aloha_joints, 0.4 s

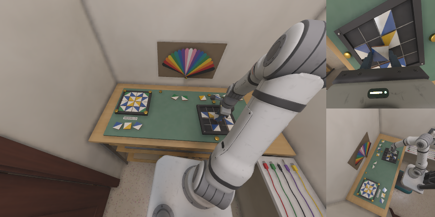R joints 19 21 124 0 35 -98, 460 -135 73, 0 0 -100, 98 -19 0, 47. Torso joints 467. Base. Camera -2 162 672, 61 10 -78, 16 -99 0
[0.324, 0.365, 2.166, -0.005, 0.609, -1.704, 0.43, 0.467, 0.000, 0.000, 0.000]

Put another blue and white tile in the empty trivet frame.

[0.190, 0.328, 2.264, -0.003, 0.547, -1.841, 0.33, 0.467, 0.000, 0.000, 0.000]
